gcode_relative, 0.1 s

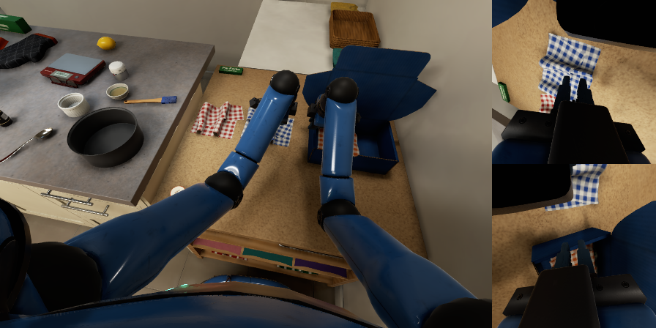R 679 -165 136, 40 7 -91, 92 -8 39, 16. L 687 -48 137, 39 -6 -92, -92 8 -39, 16. Base. Head 7 56. Camera 101 8 701, 55 7 -83, 12 -99 0

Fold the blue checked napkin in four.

T1 G91 G1 X0.1 Y4.6 Z-3.5 A-0.4 B1.2 C0.2 S20.8
T2 G91 G1 X0.3 Y7.1 Z-2.6 A0.1 B1.2 C0.2 S21.0
